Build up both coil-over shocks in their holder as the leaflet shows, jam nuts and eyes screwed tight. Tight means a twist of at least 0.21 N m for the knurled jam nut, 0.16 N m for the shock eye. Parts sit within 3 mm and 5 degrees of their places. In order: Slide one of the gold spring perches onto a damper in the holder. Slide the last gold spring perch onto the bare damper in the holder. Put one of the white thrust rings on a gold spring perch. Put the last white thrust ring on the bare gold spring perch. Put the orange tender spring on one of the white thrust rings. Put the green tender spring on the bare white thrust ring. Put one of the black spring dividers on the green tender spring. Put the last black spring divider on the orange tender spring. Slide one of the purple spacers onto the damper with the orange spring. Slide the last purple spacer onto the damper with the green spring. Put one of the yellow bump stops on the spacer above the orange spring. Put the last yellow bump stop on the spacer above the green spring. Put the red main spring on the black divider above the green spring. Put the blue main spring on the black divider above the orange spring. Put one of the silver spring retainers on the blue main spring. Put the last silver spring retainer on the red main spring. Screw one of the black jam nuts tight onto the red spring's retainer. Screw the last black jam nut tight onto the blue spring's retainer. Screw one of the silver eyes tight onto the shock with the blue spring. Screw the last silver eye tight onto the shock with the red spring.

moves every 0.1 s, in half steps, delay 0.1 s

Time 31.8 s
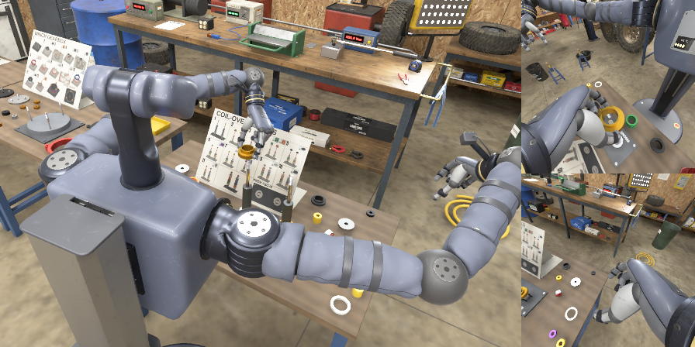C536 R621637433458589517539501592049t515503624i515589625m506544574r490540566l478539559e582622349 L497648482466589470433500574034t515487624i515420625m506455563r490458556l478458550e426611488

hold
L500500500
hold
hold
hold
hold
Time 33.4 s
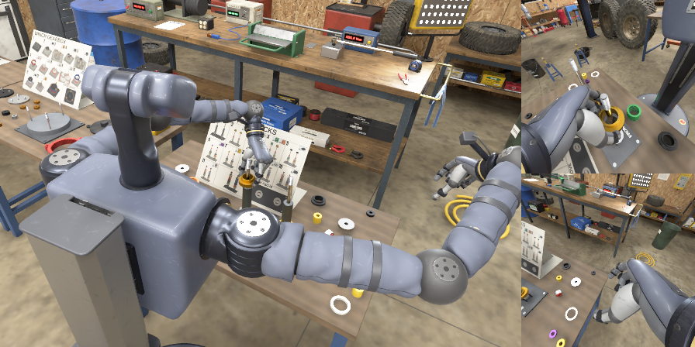C536 R621637434458589517539501592049t515503624i515589625m506544574r490540566l478539559e582622349 L497676482466589470433500574034t515487624i515420625m506455563r490458556l478458550e428625489

L500522500
L500526500
L500544500
L500564500
L498576500
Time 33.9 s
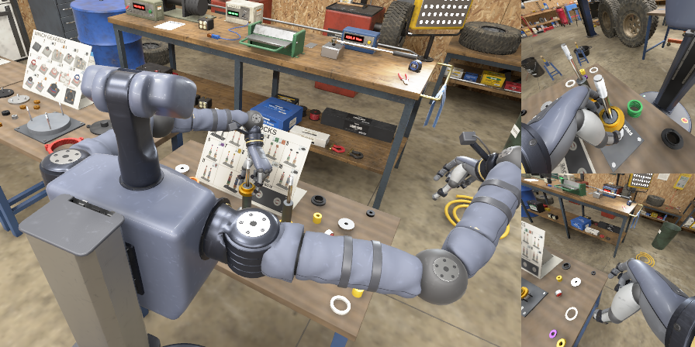C536 R621637433458589517539501592049t515503624i515589625m506544574r490540566l478539559e582622349 L498686482466589470433500574034t515487624i515420625m506455563r490458556l478458550e428631488

L498578500e512538490
L500570498e512532488
L500558500e512530488
L500540500e508522490
L500522500
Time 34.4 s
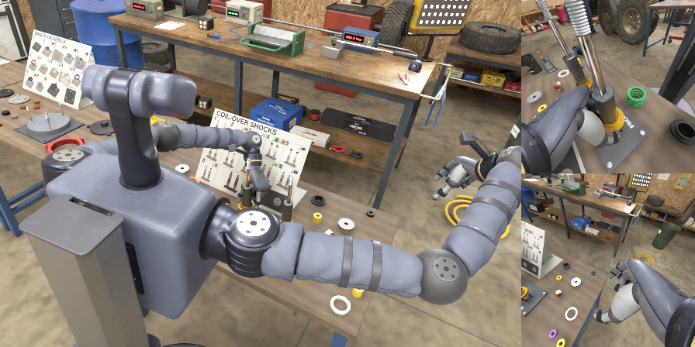C536 R621637433458589517539501592049t515503624i515589625m506544574r490540566l478539559e582622349 L497705482466589470433500574034t515487624i515420625m506455563r490458556l478458550e432641485

L500508500
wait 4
Lt501493499i501508499
Lt499500500i500501500
Lt500501500i500498500
Lt500502500i500497500
Lt500503500i500496500
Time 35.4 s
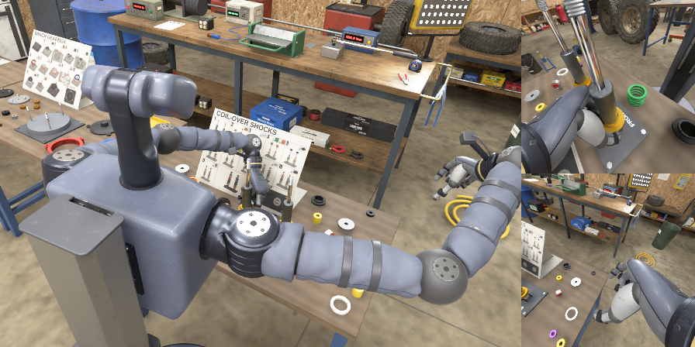C536 R621637433458589517539501592049t515503624i515589625m506544574r490540566l478539559e582622349 L498707482466589470433500574037t515489624i515418625m506455563r490458556l478458550e433643484

Lt500508500i500493500m500501503r500501502l500501501
Lt500507500m500500506r500503503l501502505
Lm500500506r500501506l500501504
L498500500t500501500m500500506r500500504l500500504
Lm500501505r500500503l501501504
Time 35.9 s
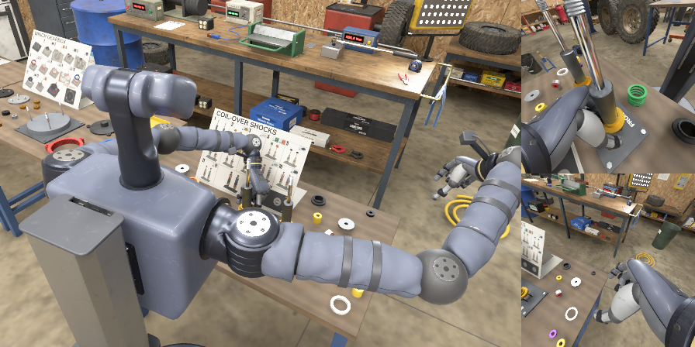C536 R621637433458589517539501592049t515503624i515589625m506544574r490540566l478539559e582622349 L498707482466589470433500574048t515496624i515411625m506456569r490460561l478460555e433643484

Lm500501504r500500502
Lm500500502r500500502l501501503
Lm500500502r500500502
Lr500500502l500500501
Lr500500502
Ri500501500 Lm500499501
Rt500497501i500505501
Rt500491500i500511500
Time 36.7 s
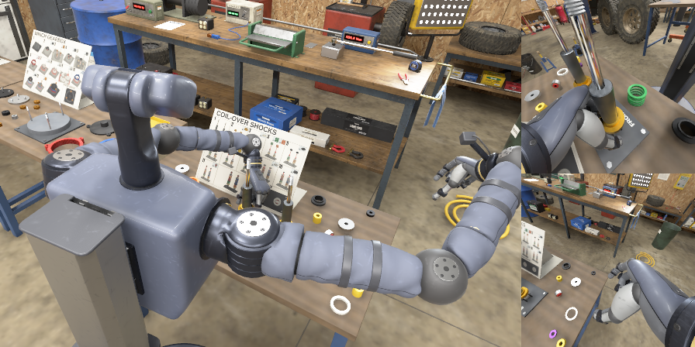C536 R621637434458589517539501592049t515503624i515590625m506544574r490540566l478539559e582622349 L498707482466589470433500574047t515496624i515411625m506456574r490460566l479461559e433643484

Rt500487499i500513499 Lm500500501
Rt500489498i500510498
hold
hold
Rt500499500
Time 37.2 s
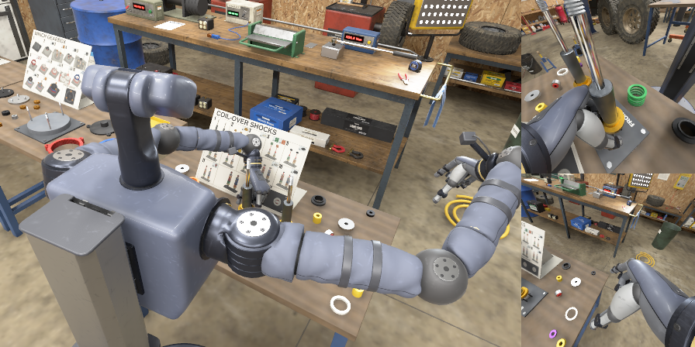C536 R621637434458589517539501592072t515488623i515606624m506544574r490540566l478539559e582622349 L498707482466589470433500574047t515496624i515411625m506456575r490460566l479461559e433643484

hold
Lm500501500
R498504500t500512502i500492502 L500494500500498500500
R494514501i500488502 L500486502500496500500
R488530502500498500500t500512500i500488501 L501470508500492500500m500500499
R480548504500492500500t500508497i500489494 L505454515500486500500
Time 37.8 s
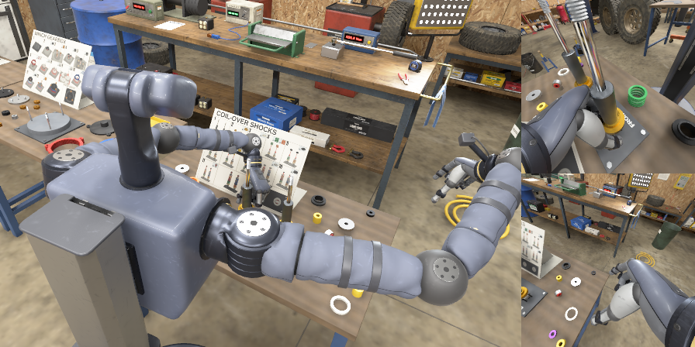C536 R620638434458589517539501592059t515497625i515598626m506544574r490540566l478539559e582623348 L498706482467589469432500573047t515496624i515411625m506457575r490460566l479461559e432642485

R476566504502486502500t500508493i500493495 L507438527500478500500
R471582507503480504500t500505500i500495500r500500499 L507426541500468500500e467456518
R467592508501476504500t500499501i500499497r500501500 L505420550500460498500e459448522
R465594510501472506500t500501496r500500501 L499416551500456500500
R465596510501468506500t500505496i500498500r500500499 L493414550500452500500
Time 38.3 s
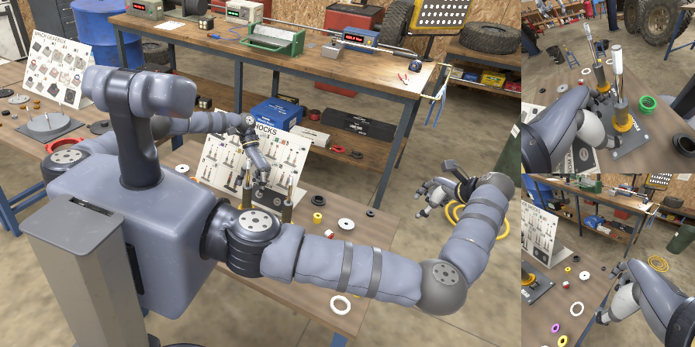C536 R613658435454588511524501597043t515507623i515585622m506544574r490540566l478539559e581625346 L500688491476589462416500554047t515496624i515411625m506457574r490460566l479461559e424632489

R463596511501466506500t499500497i499501498r500499500 L488414549500448500500
R461596511501466506500t500499498i500500498 L484412546500446498500
R459596511501466506500t500498498e507524550 L481412540500446498500e424440507
R457594512501466506500 L476414535500446500500e423436500
R455590512499468506500r500501500 L471412532500446500500e424436493
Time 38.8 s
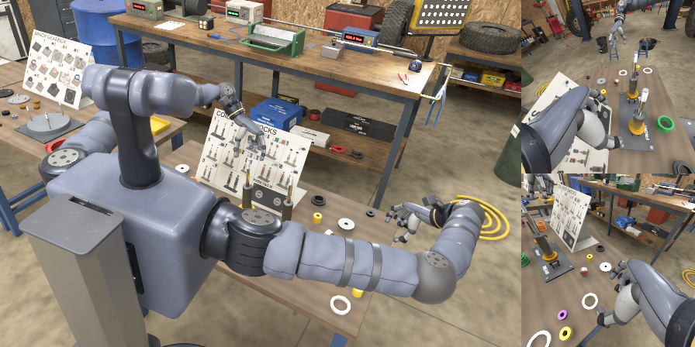C536 R603685438448585496492500600041t515508617i515585618m506544574r490540566l478539559e583631356 L497664503497589455400500507047t515496624i515411625m506457574r490460566l479461559e405618493

R453592510499470504500 L467410530500448500500e428434486
R453588510499474504500 L462410527500450500500e433432479
R459580509499478504500 L461412523498454500500e441436474
R467568508498484502500 L461412519498458500500e448440473
R479554506500490500500 L464420515500466500500e457448473
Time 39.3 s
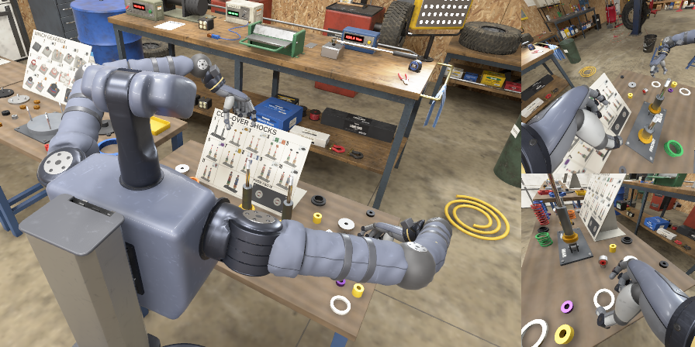C536 R590709440446582481466499594042t515508617i515585618m506544574r490540566l478539559e582642371 L489639512518589459409500459047t515496624i515411625m506457574r490460566l479461559e385600489

R488538502 L467434510500476500500e467460475
R494520501500500500500 L475450507500484500500
R500508500 L483468505500490500500
L491484504
L496494501500498502500
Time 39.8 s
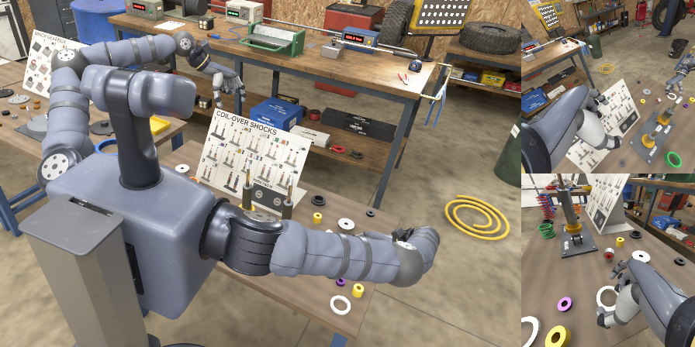C536 R587718441447582478462500592042t515508617i515585618m506544574r490540566l478539559e581646375 L481623515527589464420500440047t515496624i515411625m506457574r490460566l479461559e377590483

L500498500
hold
hold
hold
R500506502
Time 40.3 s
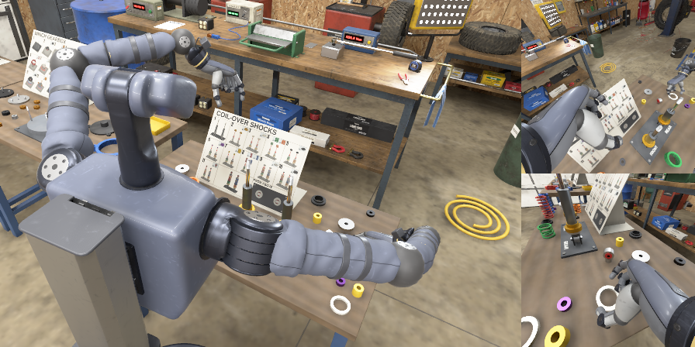C536 R587718441447582478462500592042t515508617i515585618m506544574r490540566l478539559e581646375 L481622515527589464420500440047t515496624i515411625m506457574r490460566l479461559e377589483

R502516502
R502524502
R502526502
R502524502
R502518502498500498500t500501499
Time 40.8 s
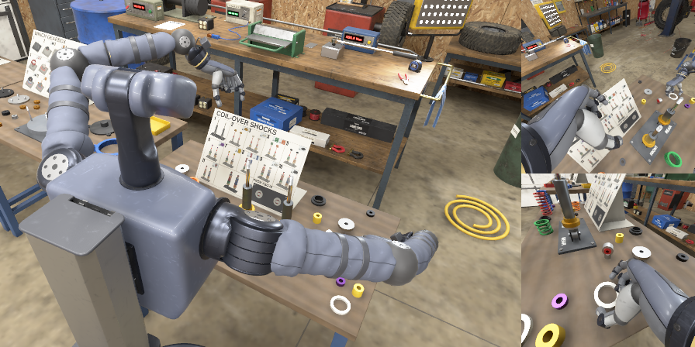C536 R588724441447582478462499592042t515508617i515585618m506544574r490540566l478539559e580649378 L481622515527589464420500440047t515496624i515411625m506457574r490460566l479461559e377589483

R500512500t500504500i500496500r500500499
R498506498500500500500t500502497i500498496r500499500
R498504498t500502500i500498500r500500499
R498504498t500503500i500497500m500500497r500500498l501500498
R498504498t500505499i500495499r500500497
